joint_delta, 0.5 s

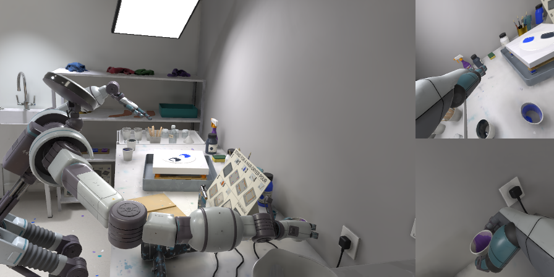R joints 91 75 -55 63 122 -22 31, 888 -763 907, 69 58 -43, 65 -76 1, 56, tips 21 18 153, 30 95 154, 5 93 154. L joints 20 83 44 113 91 -81 6, 598 536 1032, 1 0 -100, -97 25 -1, 35, tips 73 -128 92, 38 -177 119, 6 -190 126. Torso joints 274. Base. Camera -20 -1553 1560, 49 83 -27, 87 -49 8

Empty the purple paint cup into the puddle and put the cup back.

R646517466515356404646484t500505499i500498499m500498500 L499499499500500501500501t500500500i500500500 T501 B500500500
